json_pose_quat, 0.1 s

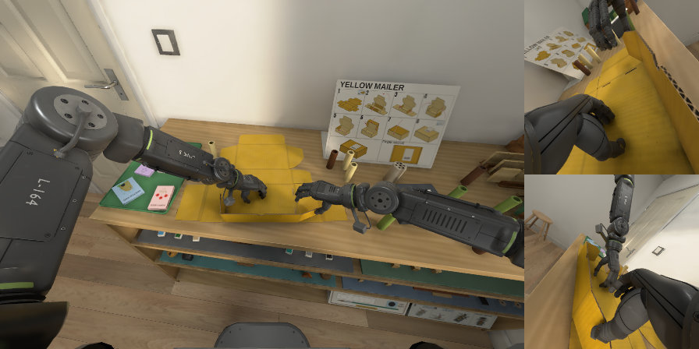R 452 -138 76, 17 33 -93, 44 82 37, 57, tips 14 4 105, 18 73 106, 3 73 105, -10 74 102, -23 75 92. L 516 28 14, 0 -2 -100, -42 91 -2, 36, tips 14 -21 103, 18 -71 105, 4 -70 104, -10 -73 102, -23 -73 92. Base. Head 0 49. Camera 129 -2 582, 66 0 -75, 0 -100 0
{"right": {"position": [0.452, -0.138, 0.076], "rotation": [0.043, 0.238, 0.953, 0.182], "gripper": 0.057, "thumb": [0.014, 0.004, 0.105], "index": [0.018, 0.073, 0.106], "middle": [0.003, 0.073, 0.105], "ring": [-0.010, 0.074, 0.102], "little": [-0.023, 0.075, 0.092]}, "left": {"position": [0.516, 0.028, 0.014], "rotation": [0.001, 0.213, -0.977, 0.009], "gripper": 0.036, "thumb": [0.014, -0.021, 0.103], "index": [0.018, -0.071, 0.105], "middle": [0.004, -0.070, 0.104], "ring": [-0.010, -0.073, 0.102], "little": [-0.023, -0.073, 0.092]}, "base": [0.000, 0.000, 0.000], "head": [-0.002, 0.850]}

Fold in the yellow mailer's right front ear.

{"right": {"position": [0.457, -0.136, 0.078], "rotation": [0.045, 0.230, 0.954, 0.185], "gripper": 0.055, "thumb": [0.012, 0.006, 0.104], "middle": [0.003, 0.074, 0.105], "little": [-0.023, 0.075, 0.091]}, "left": {"position": [0.513, 0.030, 0.004], "rotation": [0.004, 0.211, -0.978, 0.002], "gripper": 0.071, "thumb": [0.012, 0.009, 0.103], "index": [0.018, -0.074, 0.106], "middle": [0.003, -0.079, 0.105], "ring": [-0.010, -0.074, 0.102], "little": [-0.023, -0.075, 0.092]}, "head": [-0.003, 0.847]}
